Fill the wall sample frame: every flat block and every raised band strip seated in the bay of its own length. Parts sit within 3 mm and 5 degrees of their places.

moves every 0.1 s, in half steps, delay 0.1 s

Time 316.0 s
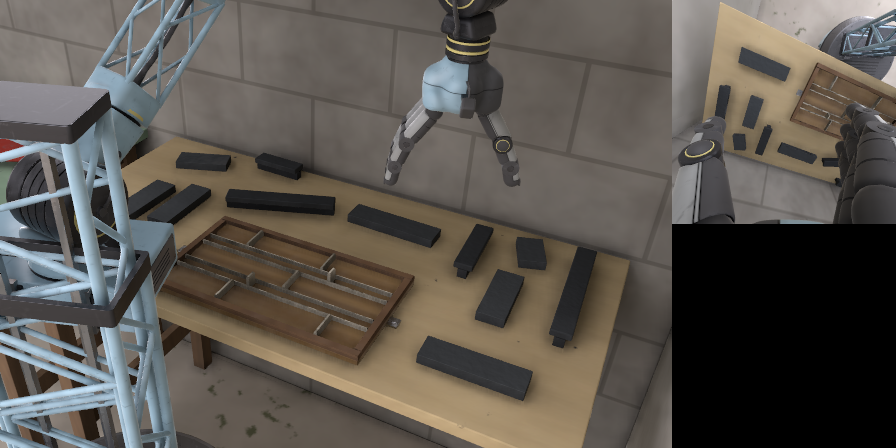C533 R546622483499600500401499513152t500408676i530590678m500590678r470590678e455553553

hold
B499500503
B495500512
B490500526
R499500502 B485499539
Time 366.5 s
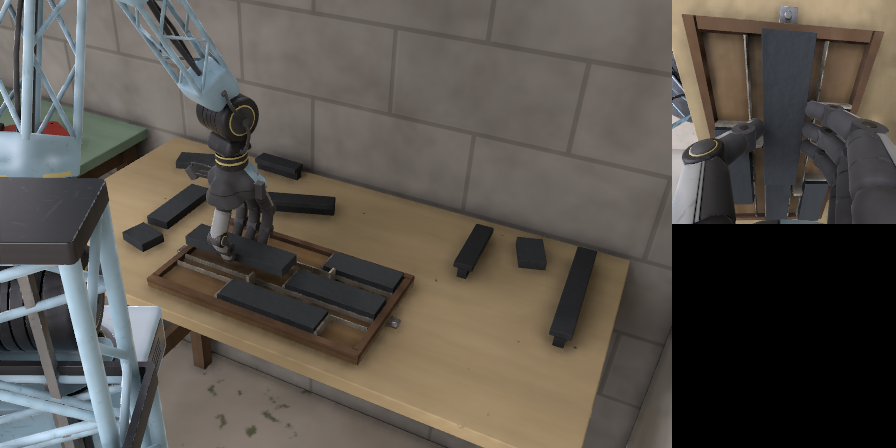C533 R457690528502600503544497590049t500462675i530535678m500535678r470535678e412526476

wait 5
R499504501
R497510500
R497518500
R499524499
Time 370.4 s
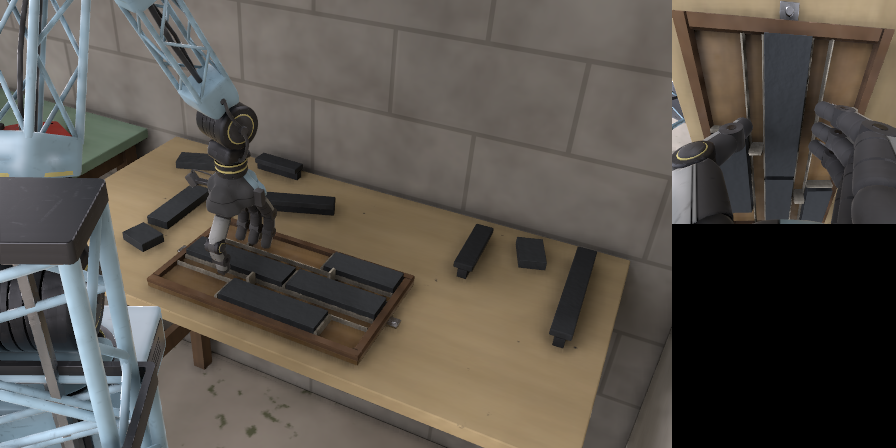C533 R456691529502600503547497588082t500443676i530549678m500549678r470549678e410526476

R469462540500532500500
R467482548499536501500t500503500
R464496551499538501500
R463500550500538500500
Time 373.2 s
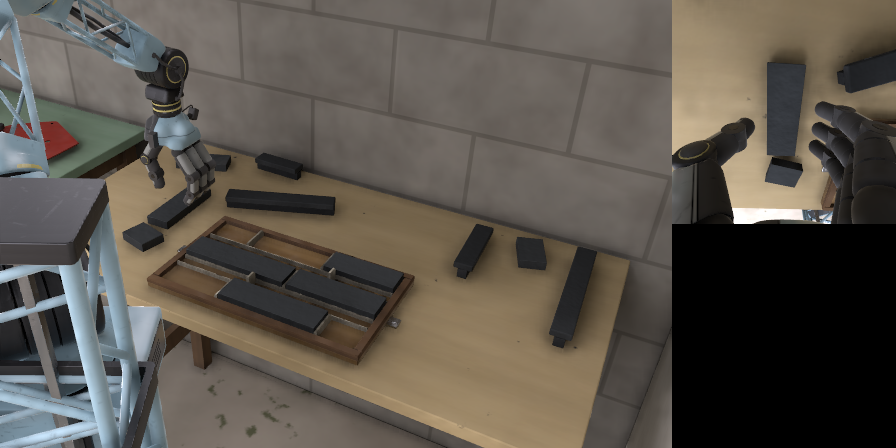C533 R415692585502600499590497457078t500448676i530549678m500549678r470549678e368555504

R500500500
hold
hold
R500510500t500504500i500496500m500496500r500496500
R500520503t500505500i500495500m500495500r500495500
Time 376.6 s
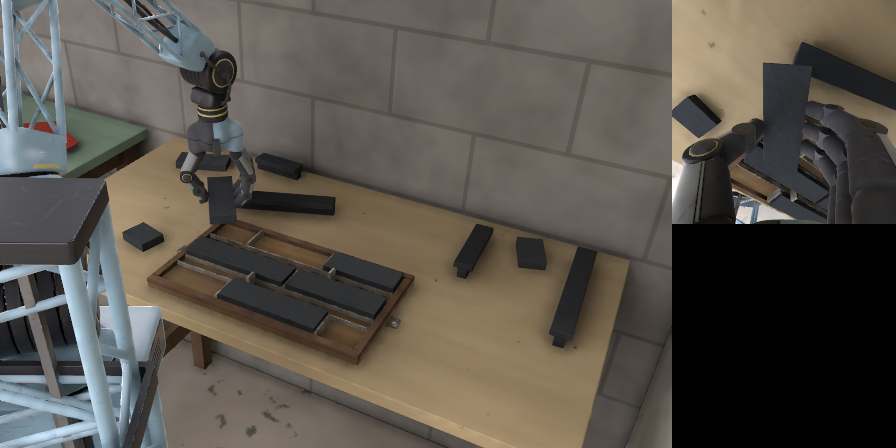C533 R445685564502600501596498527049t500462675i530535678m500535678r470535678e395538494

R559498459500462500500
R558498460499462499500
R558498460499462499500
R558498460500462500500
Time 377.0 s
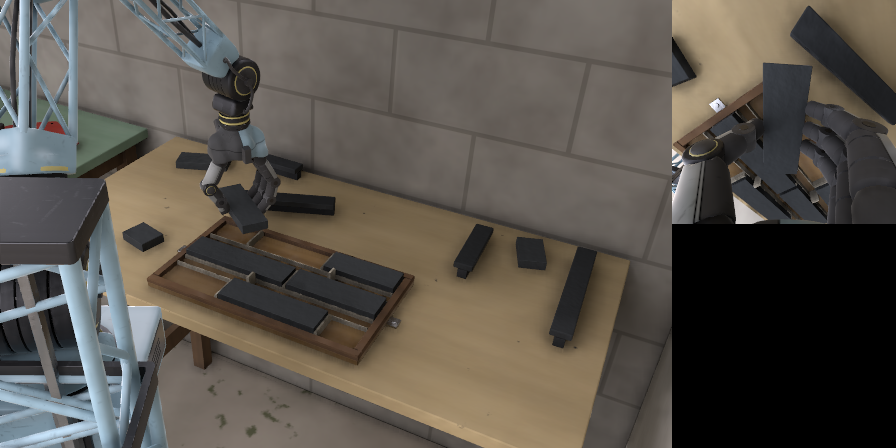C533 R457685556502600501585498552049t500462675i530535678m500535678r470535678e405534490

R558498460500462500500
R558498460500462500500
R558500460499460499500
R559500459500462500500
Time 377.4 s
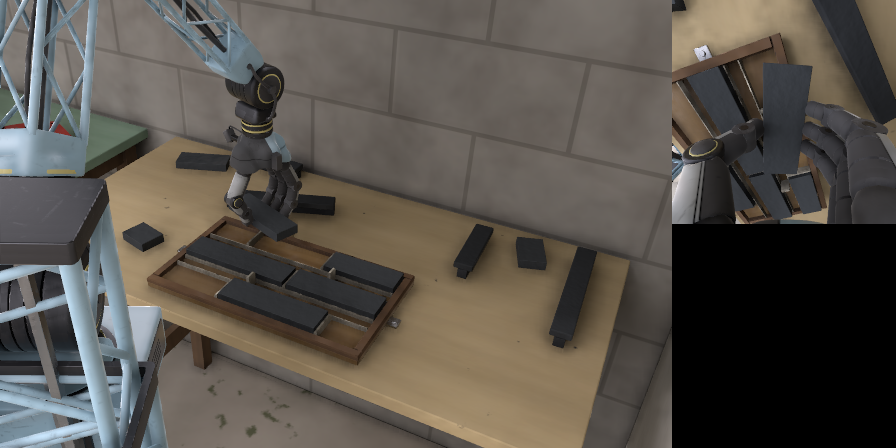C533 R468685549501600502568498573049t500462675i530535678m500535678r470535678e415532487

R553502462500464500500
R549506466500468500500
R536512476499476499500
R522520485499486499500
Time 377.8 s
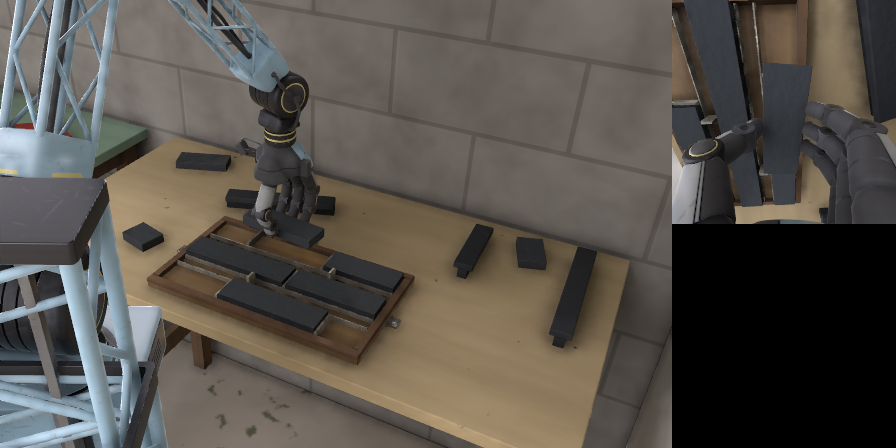C533 R479686541500600502548498588049t500462675i530535678m500535678r470535678e424532485

R508520494500494500500
R503514497
R500506500
R497502500
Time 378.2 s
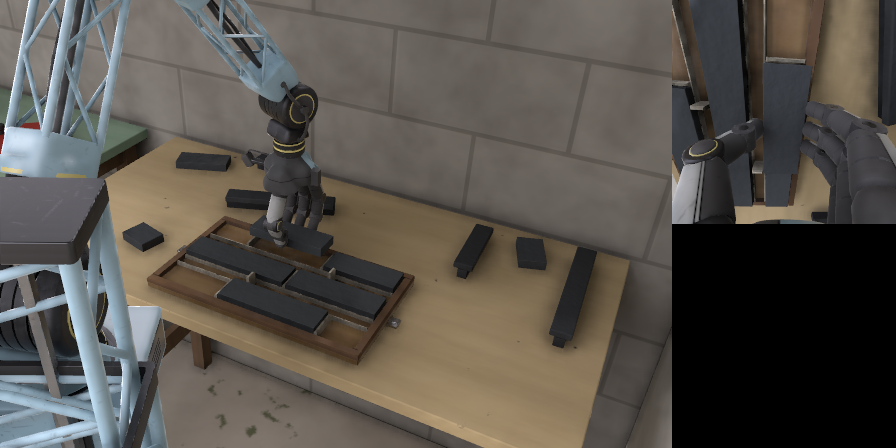C533 R481690540500600501544499590049t500462675i530535678m500535678r470535678e426533486

hold
R500500500
hold
hold
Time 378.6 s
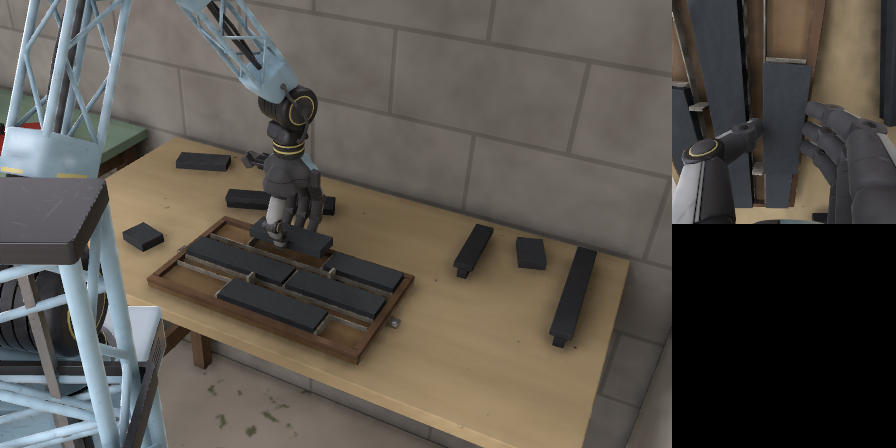C533 R481691540500600502544499590049t500462675i530535678m500535678r470535678e426533487

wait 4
R499502499
R499508499
R499516499
R500522500
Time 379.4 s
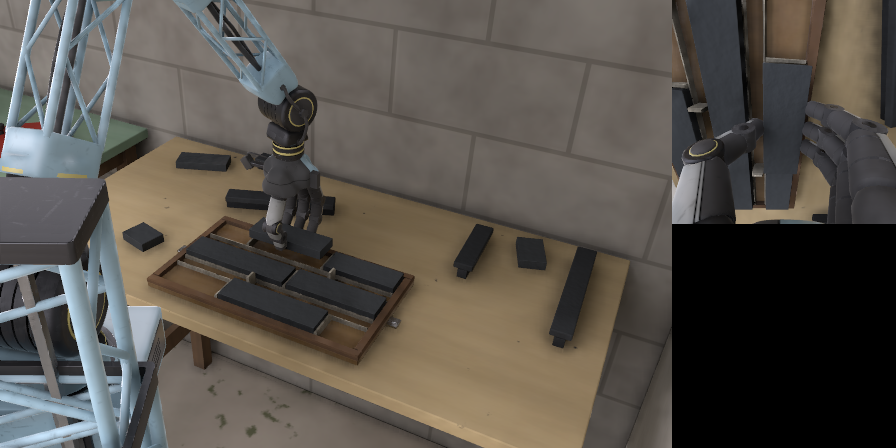C533 R480692540500600502544498590049t500462675i530535678m500535678r470535678e427534487

R501522499
R501520499
R500512500
R500508500
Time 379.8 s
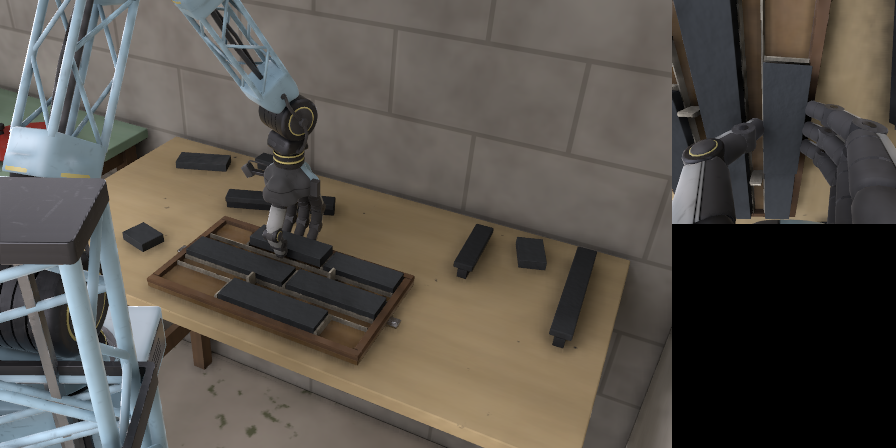C533 R481696540500600501544499590049t500462675i530535678m500535678r470534678e428536490

hold
hold
hold
Rt500518496i500490498m500490498r500490498
R500500500t500506499i500497500m500497500r500497500
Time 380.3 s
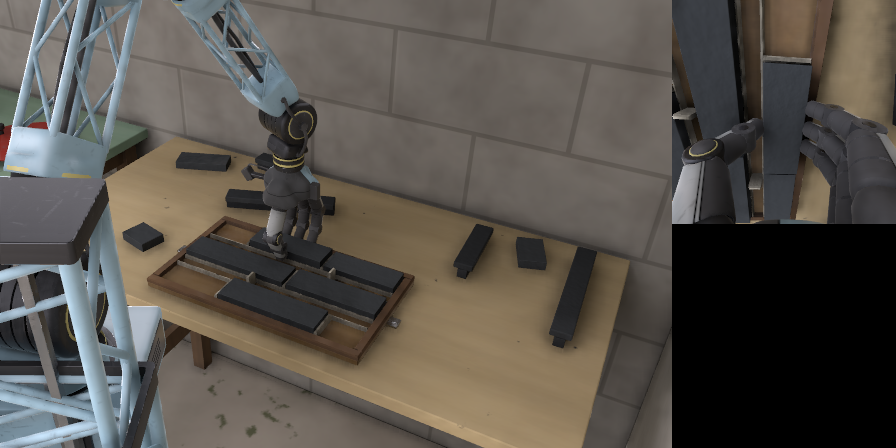C533 R481697540500600502544498590050t500462676i530535678m500535678r470535678e429536490

R499500499t500499500i500501500m500501500r500501500
hold
Ri500501500m500501500r500501500
Rt500500499i500501500m500501500r500501500
Rt500497500i500503500m500503500r500503500
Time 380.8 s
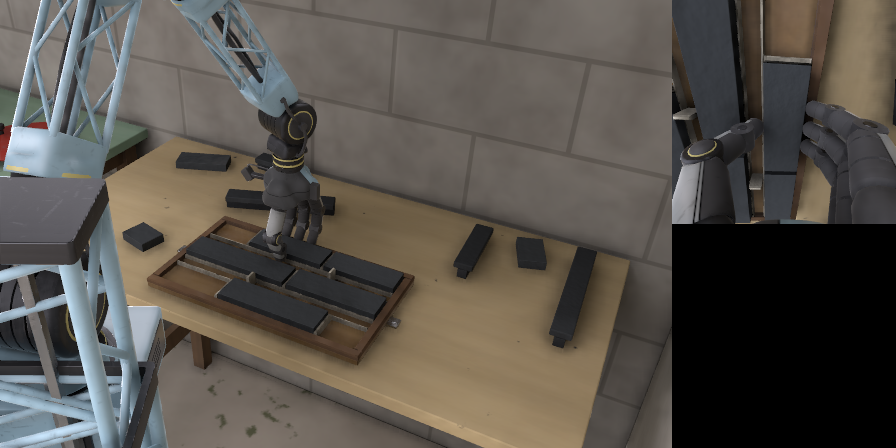C533 R480697540500600502544498590053t500460675i530537678m500537678r470537678e428536490

Rt500493500i500507500m500508500r500508500
Rt500490500i500510500m500510500r500511500
Rt500490500i500510500m500510500r500510500
hold
hold
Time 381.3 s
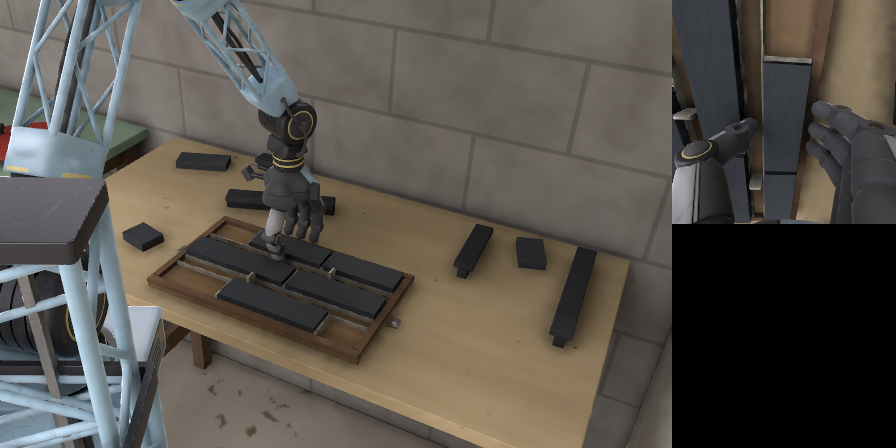C533 R480697540500600502544498590071t500452675i530547678m500547678r470547678e428536490

Rt500495501
Rt500494501
hold
Rt500493501
hold
Rt500493500
R498500496t500492500
hold
R498496496t500491500
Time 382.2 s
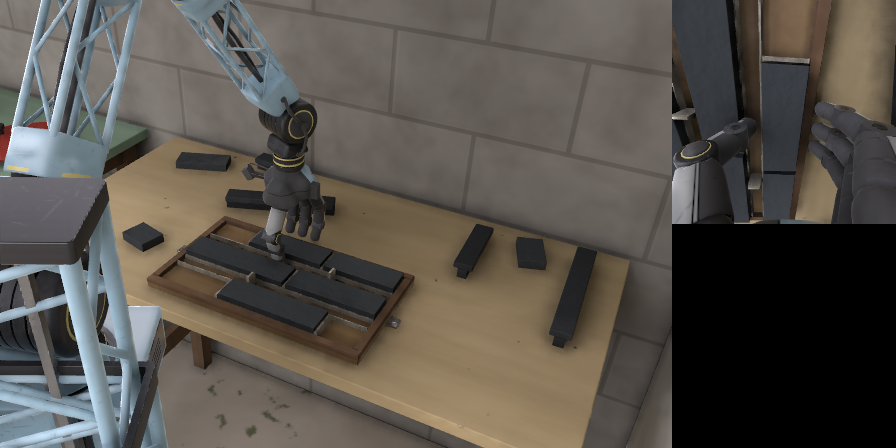C533 R481697540500600502544498590075t500451676i530549678m500549678r470549678e428536490

R498482496
R497464500t500491500
R487448518500496500500t500491500
R475442539500494500500
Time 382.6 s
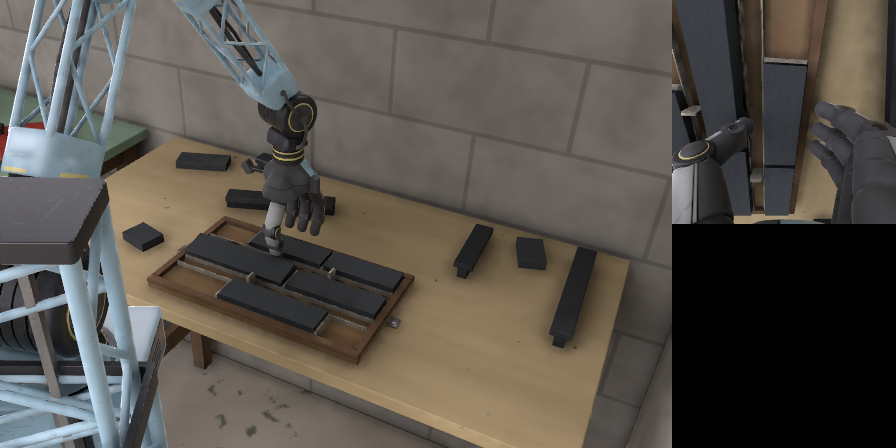C533 R480691541500600502544498590082t500443676i530549678m500549678r470549678e426533487

R459456566500492500500t500503500
R447474585500492500500t500506500e460510523
R441490595500490500500
R440496596500490500500
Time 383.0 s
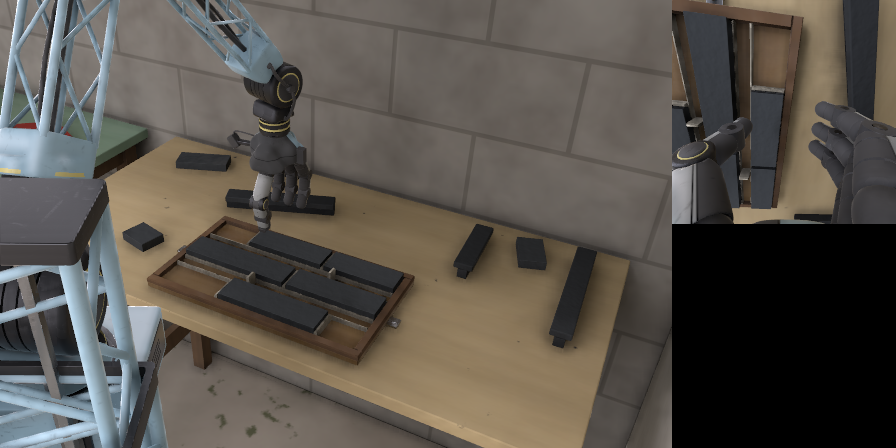C533 R470685557500600502538498592079t500446676i530549678m500549678r470549678e419534490

R441498595500490500500
R440500596500490500500
R440500596500490500500
R441500595503490500500
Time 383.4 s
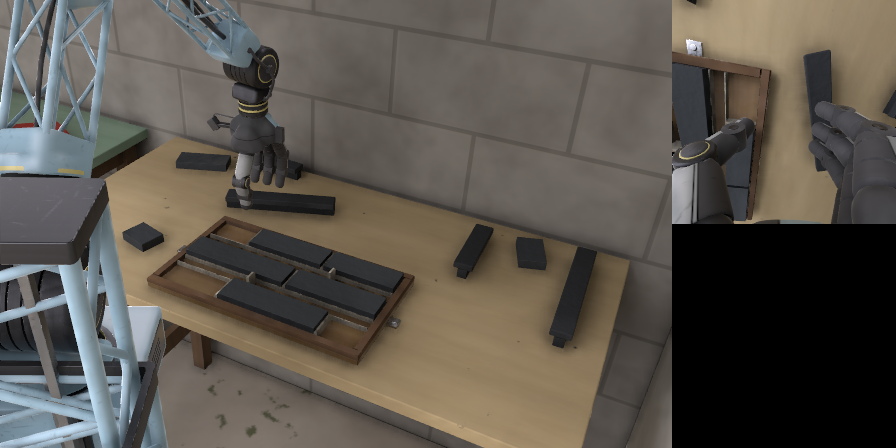C533 R458684576500600501532499595078t500447676i530549678m500549678r470549678e413540498

R444500595503490500500
R441500595503490500500
R441500595503490500500
R441500595501490501500
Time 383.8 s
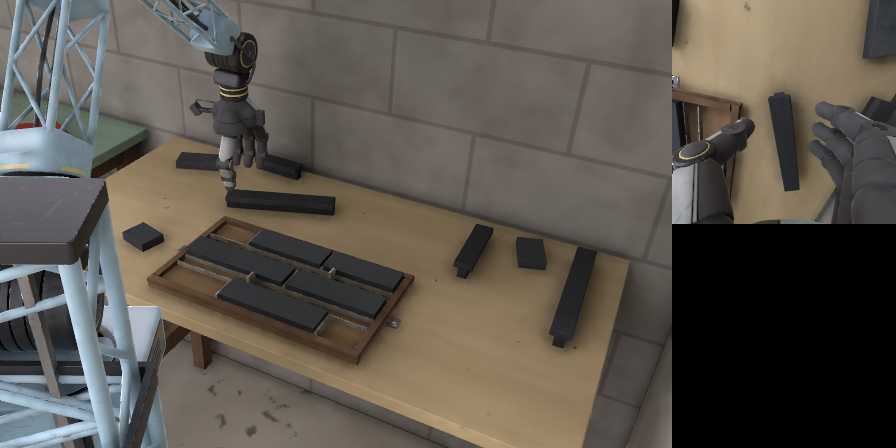C533 R446684595501600502525498597078t500447676i530549678m500549678r470549678e409548507

R441500595500488500500
R442500596501488499500e474552547
R441500595503490500500e475554545
R441500595503490500500e480558546
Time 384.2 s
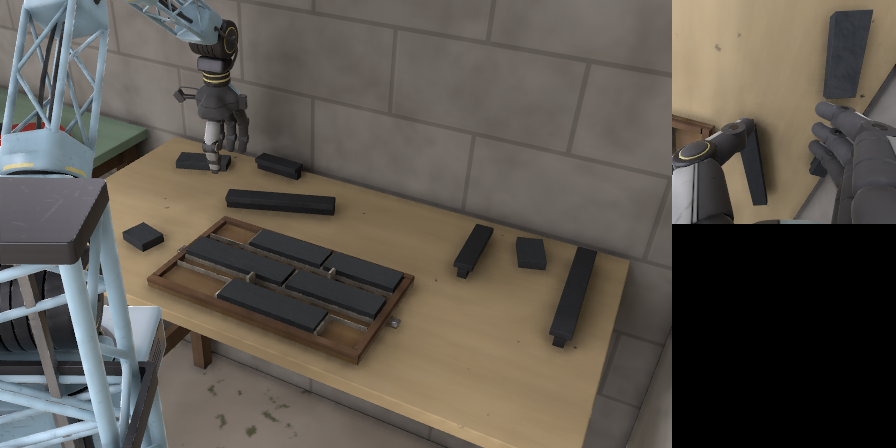C533 R434684615501600502517498598078t500447676i530549678m500549678r470549678e404559517

R442502596501490501500e484564548
R445506593501490501500e487570547
R449516583503492500500e491570543
R458524567503494500500e493564537
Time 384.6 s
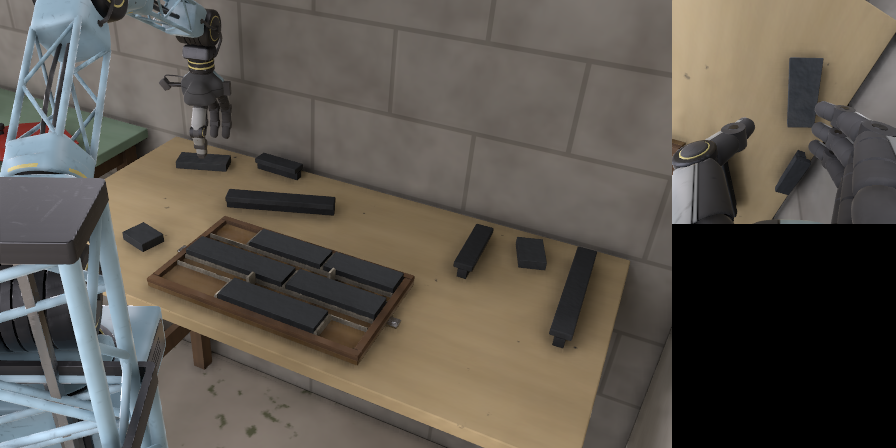C533 R423686633501600502511498599078t500447676i530549678m500549678r470549678e401573527

R474528541503496500500
R490528517
R499522504
R500512500
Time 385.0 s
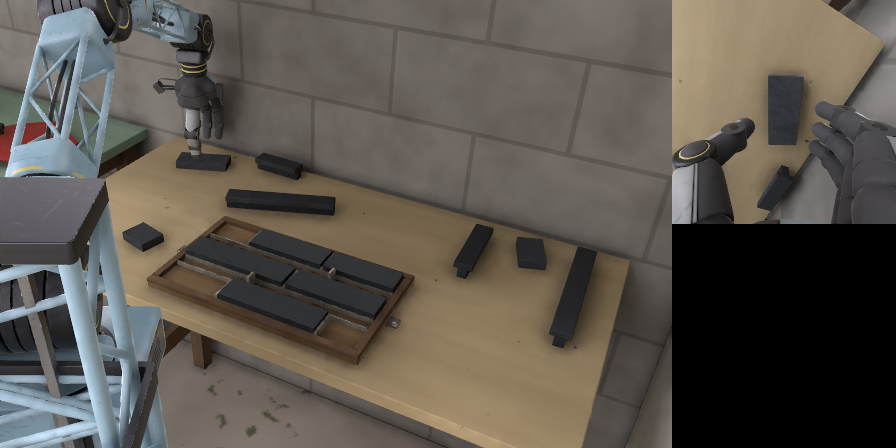C533 R420691639501600503509497600078t500447676i530549678m500549678r470549678e400580531

R500506500
hold
hold
hold
hold
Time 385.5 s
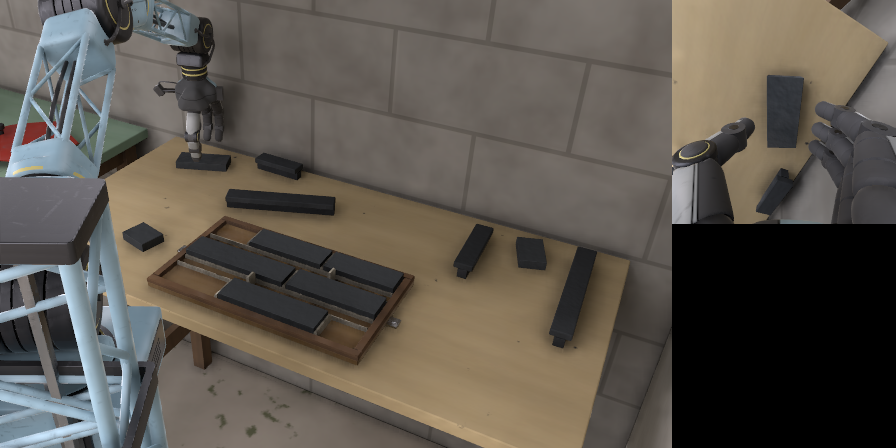C533 R420692639501600503509497600078t500447676i530549678m500549678r470549678e400580531

R500510500t500503500i500497500m500496500r500496500
R500522500500498500500t500505500i500495500m500495500r500495500
R499534499i500495500m500495500r500495500
R500536500t500505500i500495500m500495500r500495500
R500532500t500505500i500495500m500495500r500495500
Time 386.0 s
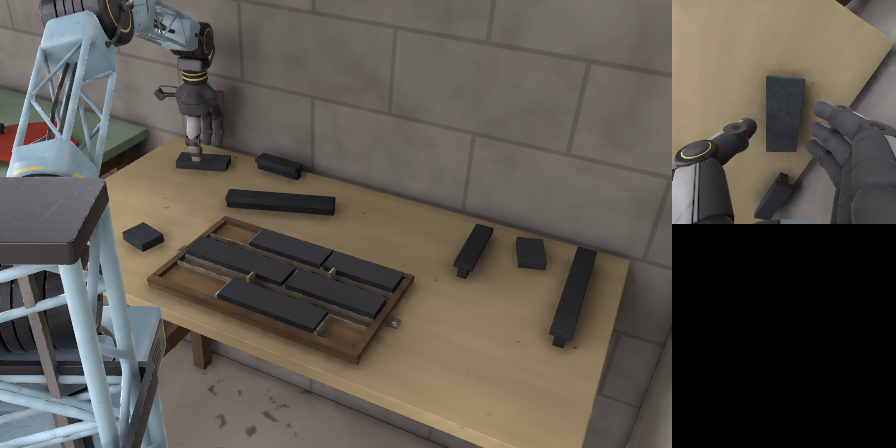C533 R419697639501600503508497600070t500451676i530545678m500545678r470544678e401583532

R500526500t500505500i500495500m500495500r500495500
R500514500t500505500i500495500m500495500r500495500
R500508500t500505500i500495500m500495500r500495500
Rt500505500i500495500m500495500r500495500
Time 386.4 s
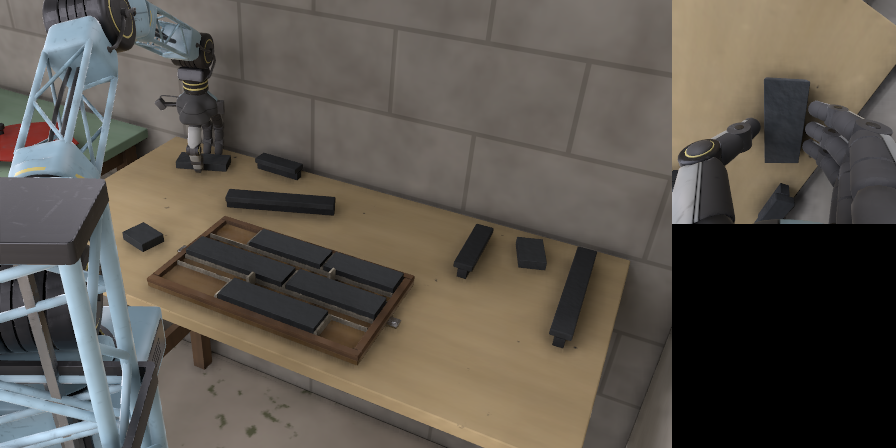C533 R420701639501600503508497600059t500457676i530539678m500539678r470538678e401584533

Rt500506500i500495500m500495500r500495500
Rt500506500i500495500m500495500r500500501
Rt500502500i500499500m500499500r500499500
Rt500510498i500495499m500496499r500495499
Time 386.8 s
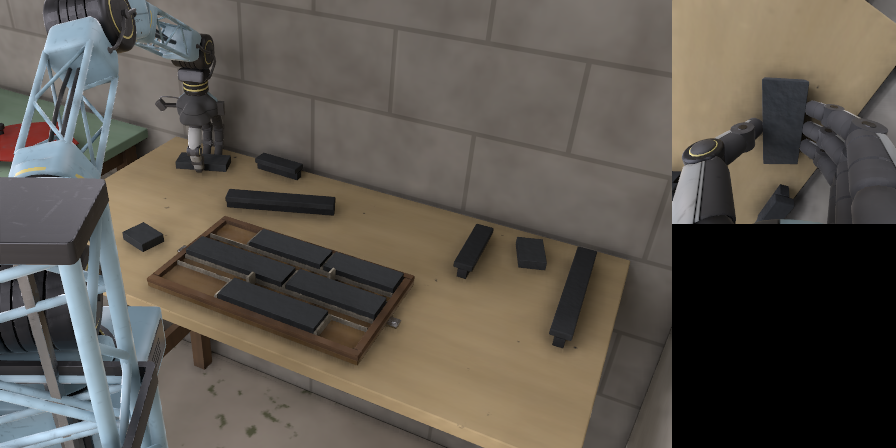C533 R420702639501600503508497600052t500460677i530535679m500535678r470536679e401585533

Rt500519495i500491498m500491498r500490498
Rt500526492i500487497m500487497r500487497
hold
R500496500i500485497m500485497r500486497
R501482499t500525493
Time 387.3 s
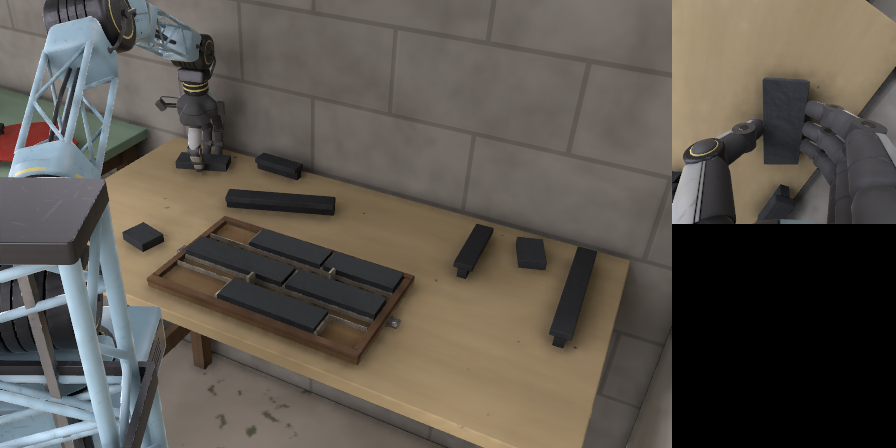C533 R420702639501600503508497600049t500462676i530535678m500535678r470535678e401584533

R501462496
R502438483500502500500
R503426464500504500500
R508436434500506500500
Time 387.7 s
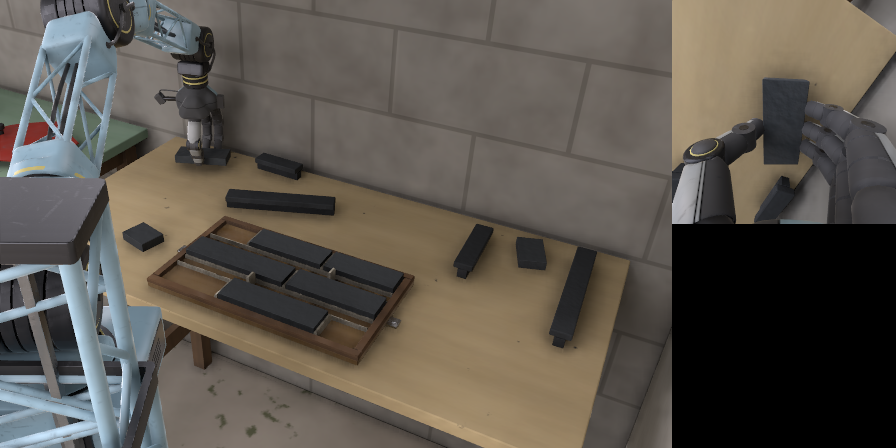C533 R420694637501600503509497600049t500462676i530535678m500534678r470534678e400576529

R513456409500508500500
R516478393499508501500
R516490390497510500500e489422438
R516496390497510500500e489432441
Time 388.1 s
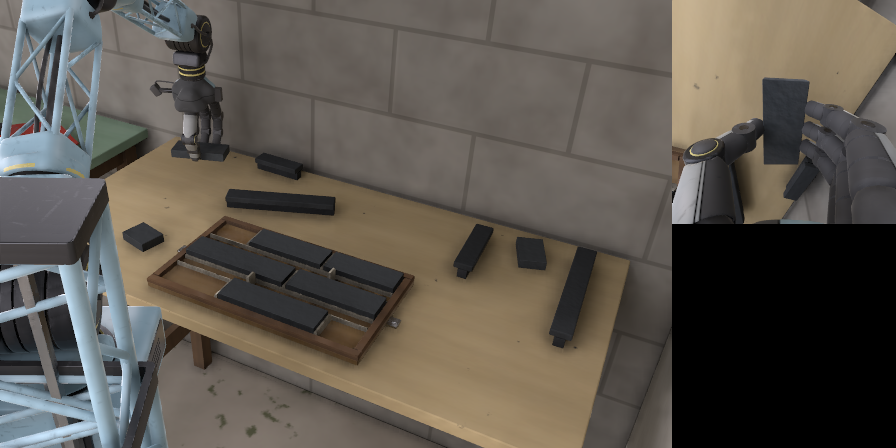C533 R422686619500600504514496599049t500462676i530535678m500534678r470534678e399558516

R513498390499510499500
R516498390499510499500
R514500389497510500500
R513500390497508500500
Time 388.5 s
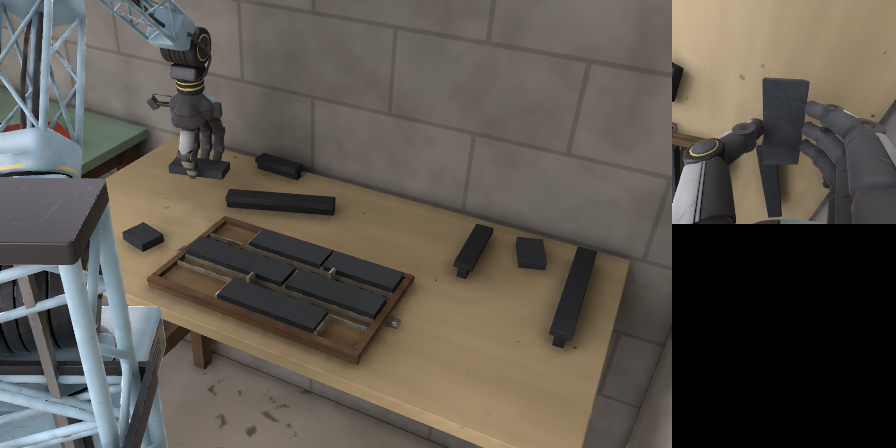C533 R425686596501600504521496598049t500462676i530535678m500534678r470534678e398545503

R515498392500508500500
R515498392500510500500
R514500389497510500500
R514500389497510500500
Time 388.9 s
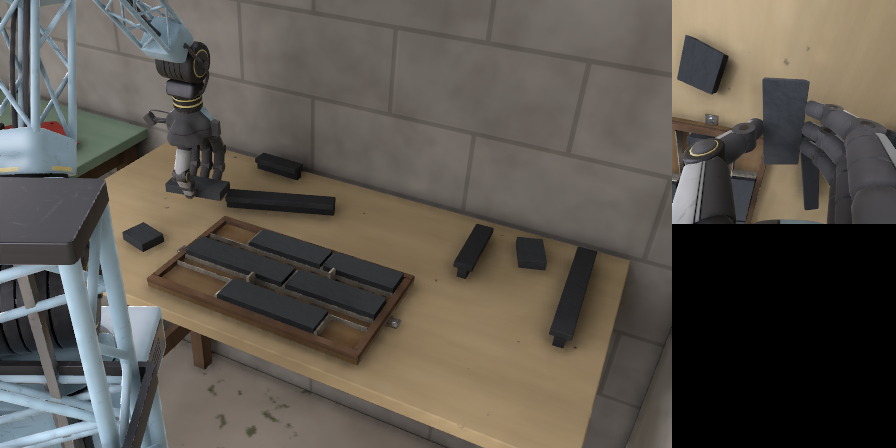C533 R428686574501600504528496596049t500462676i530535678m500534678r470534678e400535491

R516498390497510500500
R516498390499510499500
R515500392499510499500e503466440
R513500390497510500500e506468440
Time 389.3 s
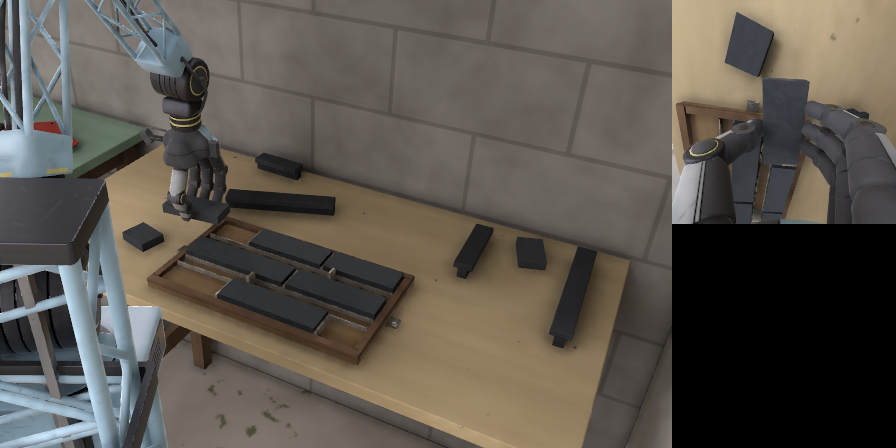C533 R431686552502600504534496594049t500462676i530535678m500534678r470534678e402527478

R513498390497510500500e510470439
R516500390500510500500e514472437
R515502392500508500500
R514504402497508500500
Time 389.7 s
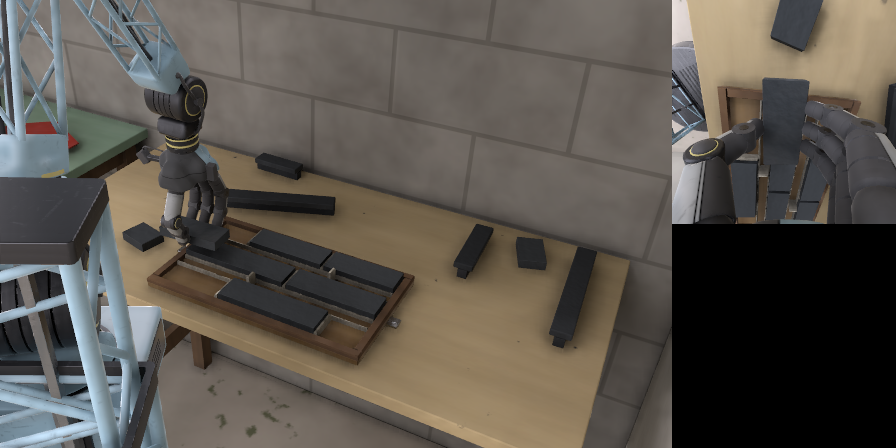C533 R434686530502600504541496591049t500462676i530535678m500534678r470534678e405521465

R512508419497506500500
R507516447499504499500
R504520471
R502516491
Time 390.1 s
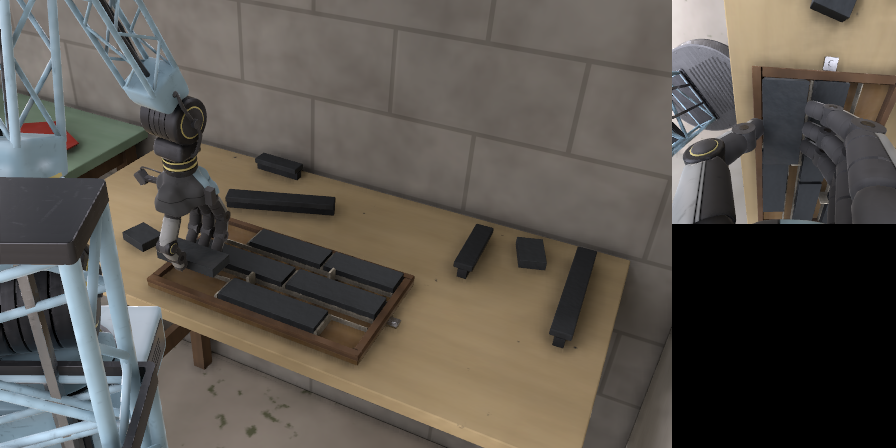C533 R436688515502600504544496590049t500462676i530535678m500534678r470534678e406519461

R501510499
R500504500
hold
R500500500
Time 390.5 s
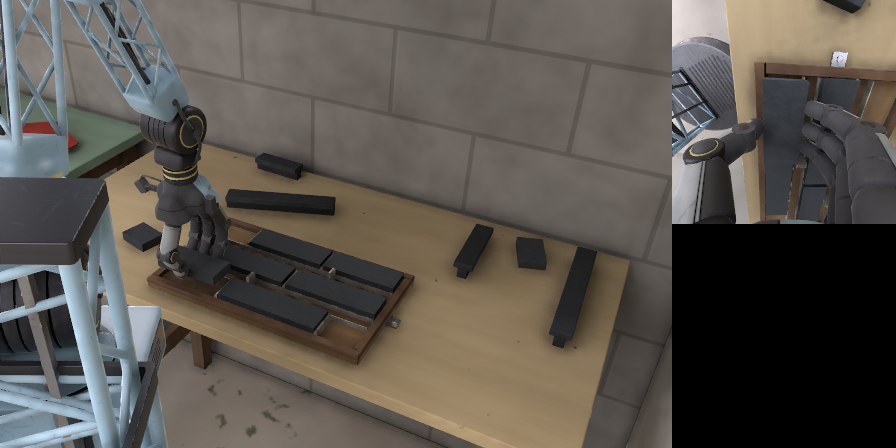C533 R436690514502600503544496590049t500462676i530535678m500534678r470534678e407520462

hold
hold
hold
R500504500
R497510500
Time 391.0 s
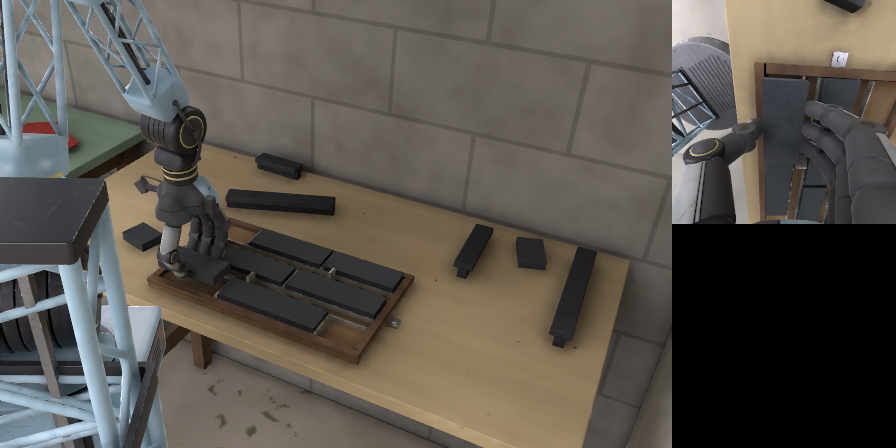C533 R436691514502600503544496590049t500462676i530535678m500534678r470534678e407520463

R499516499
R499516499
R500518500500502500500
R501518501
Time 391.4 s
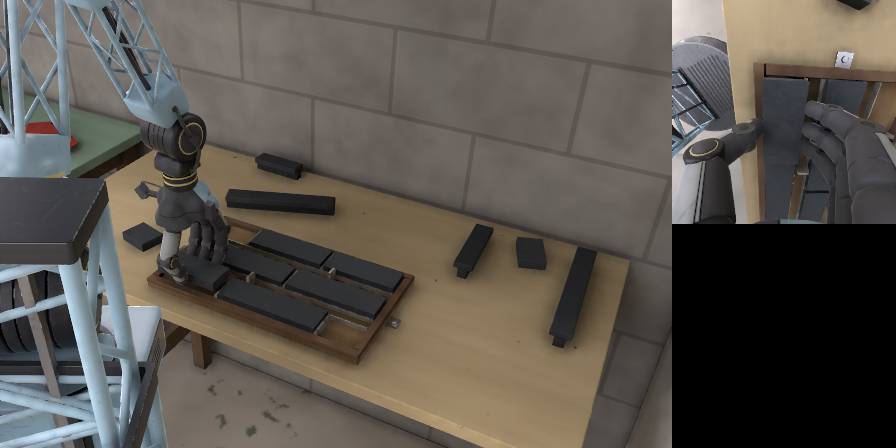C533 R436694514502600503544496589049t500462676i530535678m500534678r470534678e407522467

R500514500
R500508500
hold
hold
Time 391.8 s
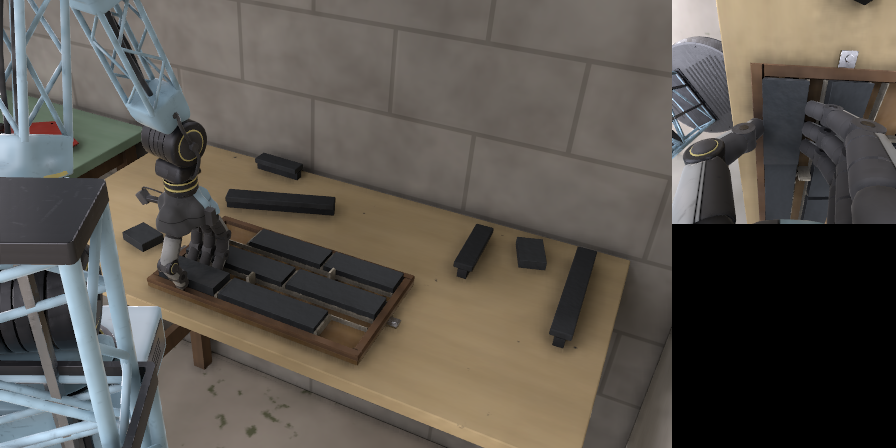C533 R436696514502600503545496589049t500462676i530535678m500534678r470534678e408523469

hold
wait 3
R501500501
hold
hold
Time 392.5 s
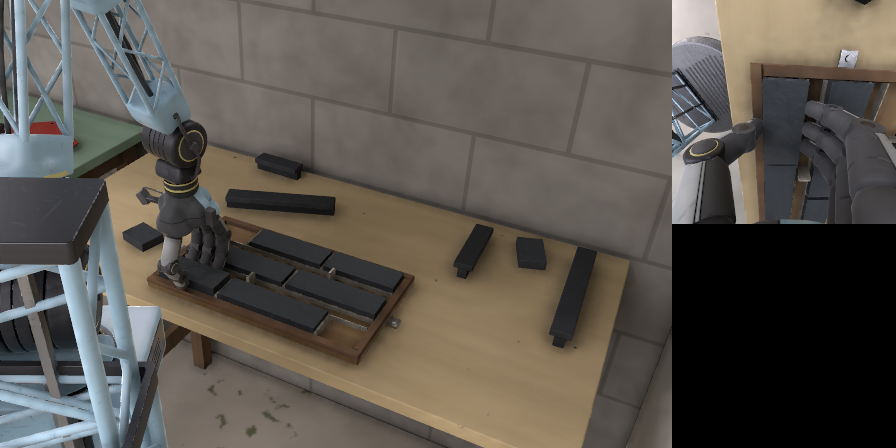C533 R436696514502600503545496589049t500462676i530535678m500534678r470534678e408523470

hold
R500500500t500513497i500492498m500492498r500493499
Rt500499500i500499500m500499500r500499500
R499500499i500501500m500501500r500501500
hold
Rt500500499i500501500m500501500r500501500
Rt500499500i500501500m500501500r500501500
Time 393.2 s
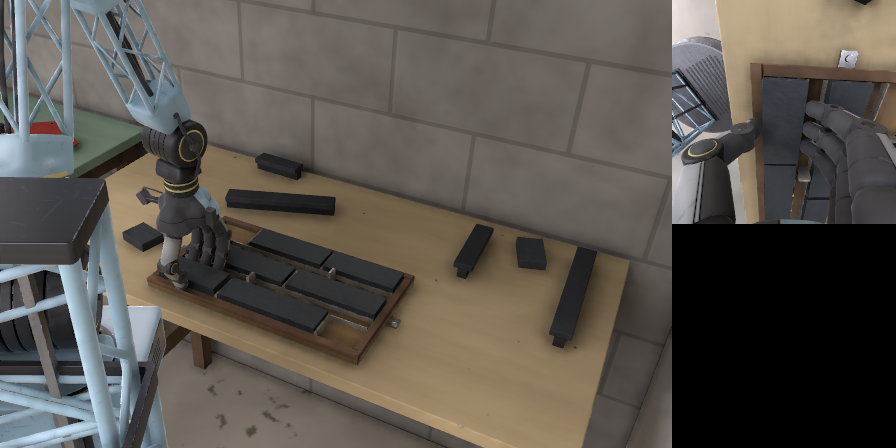C533 R436697514502600503545496589053t500460676i530536679m500536678r470536678e408523469

R501500499t500495500i500505500m500505500r500505500
Rt500492501i500509500m500509500r500509500
Rt500490500i500511500m500511500r500511500
Rt500491500i500509500m500509500r500509500
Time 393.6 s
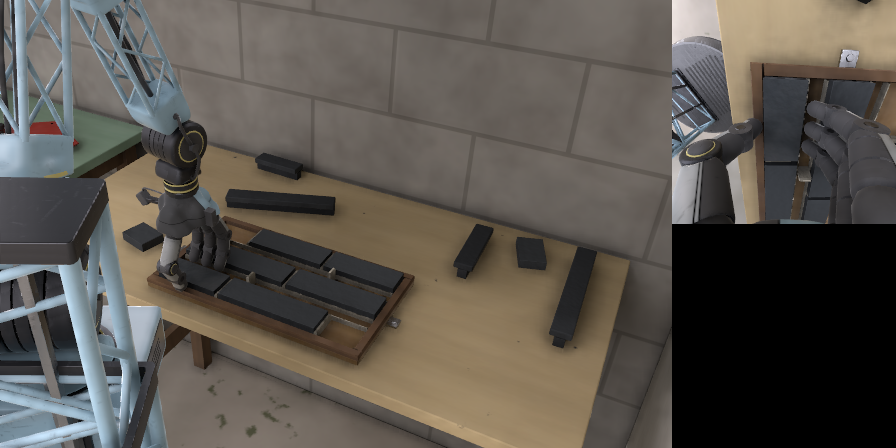C533 R436697514502600503545496589063t500455676i530542679m500542678r470542678e408523469

Rt500495500
hold
Rt500499500
hold
Ri500502500
Ri500502499
hold
R500498500
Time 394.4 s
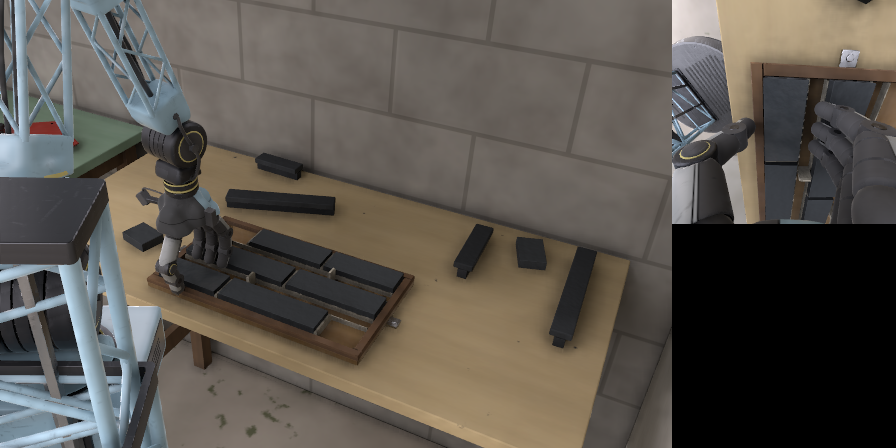C533 R436697514502600503545496589076t500449676i530549678m500549678r470548678e408523469

R500488500i500502500
R501472501i500501500
R491458513500502500500
R472448531500504500500i500499501
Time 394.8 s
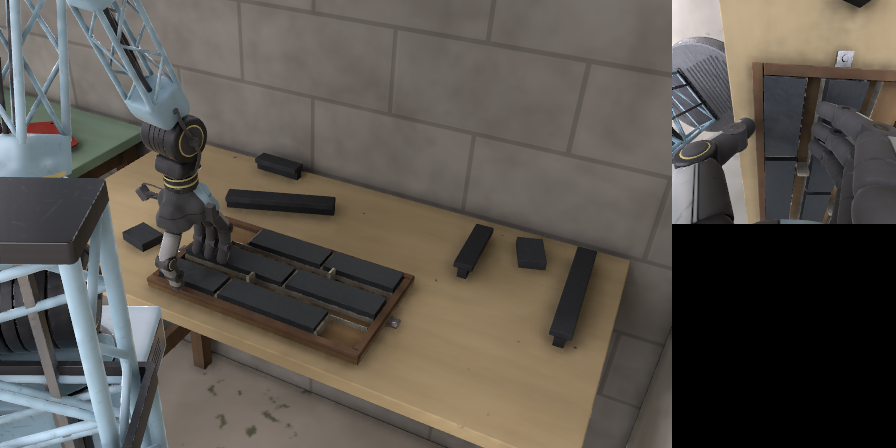C533 R436692515502600503545496589077t500449676i530550678m500549678r470549678e406521464

R452454553499508501500
R434470573499512501500i500499500
R425488583499516501500
R419496586500516500500
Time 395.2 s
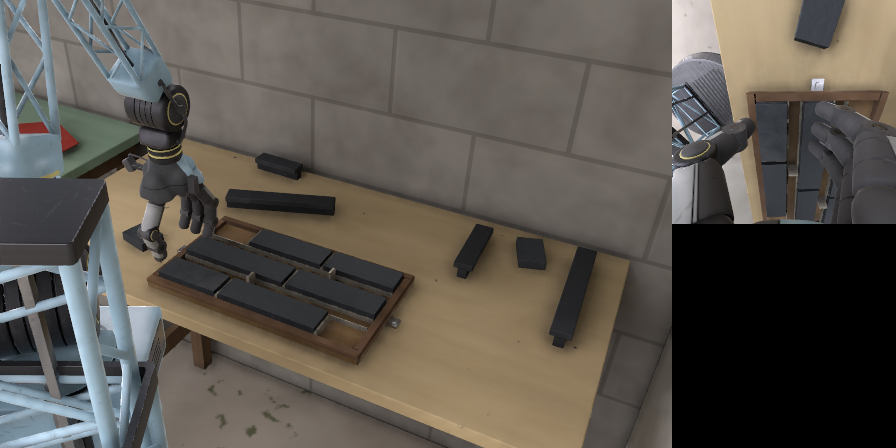C533 R424685528502600502552497585077t500449676i530549678m500549678r470549678e399521464

R422500586501516501500
R422504586501514501500
R427510580500514503500e447532546
R437516570501512501500e451532545
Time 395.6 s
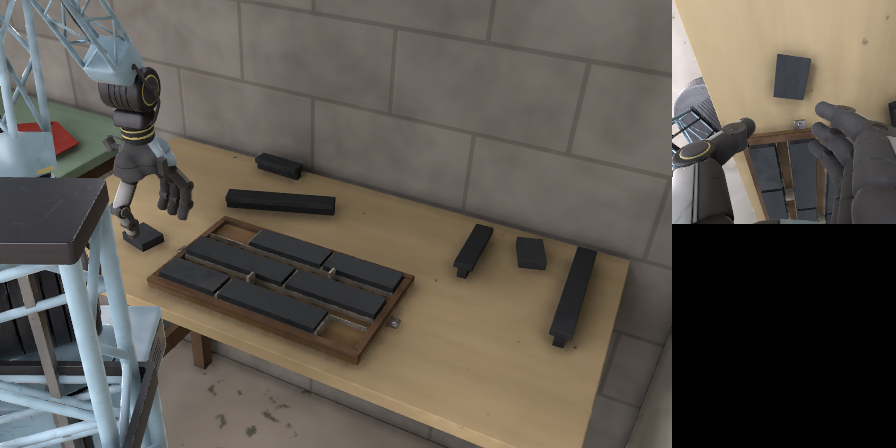C533 R408686545502600502561497579077t500449676i530549678m500549678r470549678e388527473

R454524550501510501500
R476528529
R493526510
R500516503
